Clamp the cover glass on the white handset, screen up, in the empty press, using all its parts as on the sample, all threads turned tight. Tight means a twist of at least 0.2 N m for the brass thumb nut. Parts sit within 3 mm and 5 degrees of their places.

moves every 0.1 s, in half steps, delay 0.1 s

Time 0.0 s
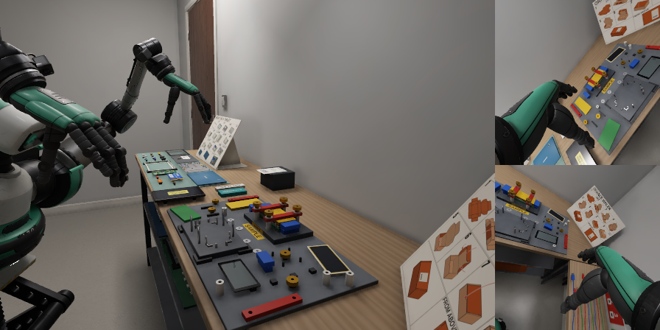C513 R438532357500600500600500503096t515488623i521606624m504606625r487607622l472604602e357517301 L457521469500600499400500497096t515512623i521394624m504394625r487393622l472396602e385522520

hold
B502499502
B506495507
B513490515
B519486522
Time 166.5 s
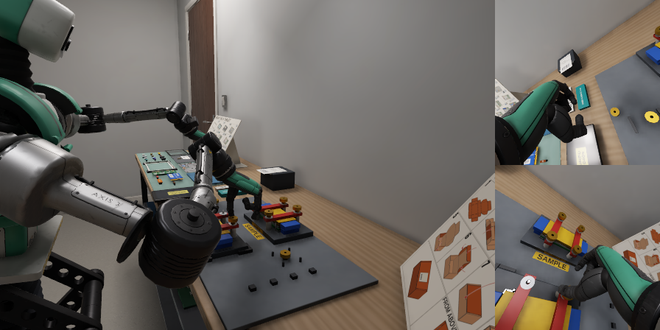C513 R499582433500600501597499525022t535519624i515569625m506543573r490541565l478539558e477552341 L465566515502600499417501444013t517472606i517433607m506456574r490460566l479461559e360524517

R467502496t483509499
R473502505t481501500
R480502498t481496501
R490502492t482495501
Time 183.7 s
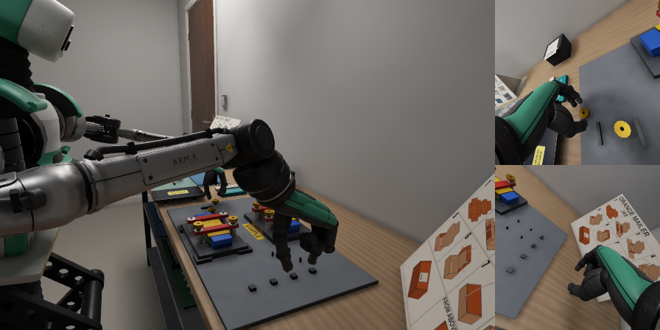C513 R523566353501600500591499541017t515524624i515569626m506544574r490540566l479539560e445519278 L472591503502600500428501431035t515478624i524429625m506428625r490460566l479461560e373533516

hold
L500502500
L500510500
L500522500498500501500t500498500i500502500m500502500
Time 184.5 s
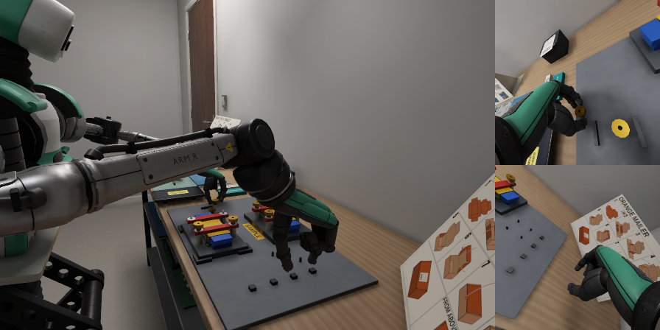C513 R522566353501600500591499541017t515524624i515569626m506544574r490540566l479539560e445519278 L472596503501600499428500431026t515474624i524433625m506433625r490460566l479461560e373535516

Lt500497500m500505500
Lt500497500i500505500m500505500
Lt500499500i500505500m500505500
Li500501500m500501500
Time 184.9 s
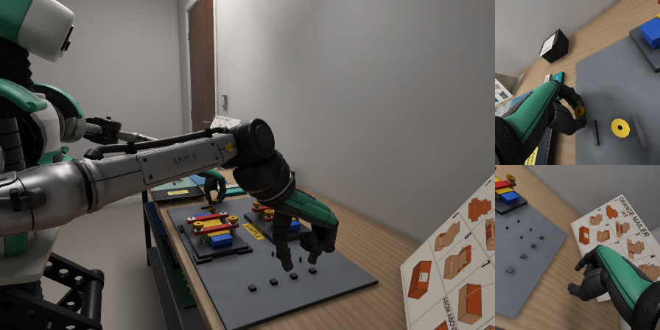C513 R522566353501600500591499541017t515524624i515569626m506544574r490540566l479539560e445519278 L472596503501600499428500431020t515473624i524437626m506439626r490460566l479461560e373535516

Lt500494499i499501499m500501499r500500499l500500499
Lt501488497i499503498m500502498r500500497l501500497
Lt501488497m500504498
Lt501489497i499506498m500506498r500500497l501499497
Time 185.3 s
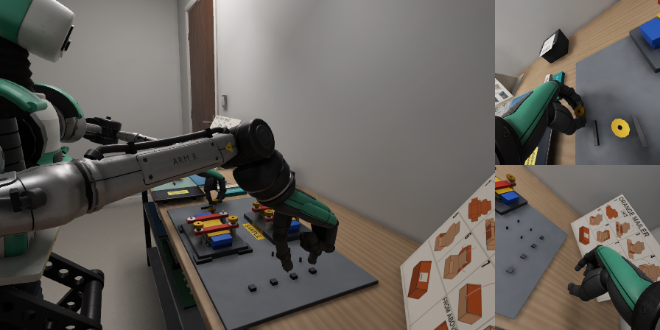C513 R522566353501600500591499541017t515524624i515569626m506544574r490540566l479539560e445519278 L472596503501600499428500431018t515471624i524437625m506438625r490460563l479461557e373535516

L501494497r500500497l501500497
L504472484500498500500i499507499l500500498
L508450465500496500500r500500497l500500498
L514446436500494500500
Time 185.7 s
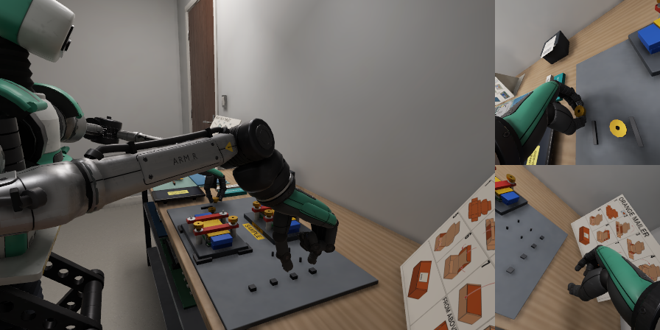C513 R522566354501600500591499541017t515524624i515569626m506544574r490540566l479539560e445519278 L473589498501600499429500429018t515471624i524437626m506439625r491460560l479460554e375534516

L521454409500492500500r500499497l500499498
L523460396501490502500
L523462394501490502500e589506474
L524464395500490500500r499499499l500499499e591502465
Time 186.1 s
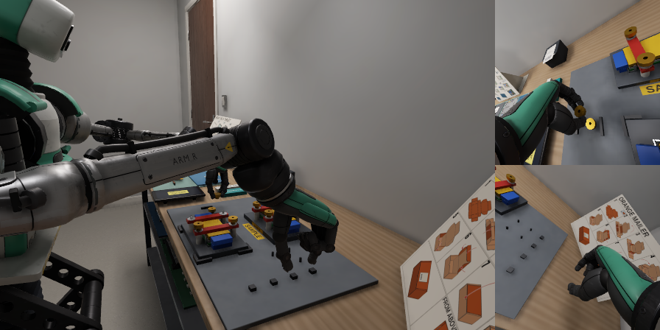C513 R522566353501600499591499541017t515524624i515569626m506544574r490540566l479539560e445519278 L477582479501600500434500425018t515471624i524437626m506439625r491459558l479460552e390536512

L523466396500490500500e591504458
L523468396500490500500e592506448
L521474397500492500500r500499499l500499499e587506442
L518496415500494500500e566508447
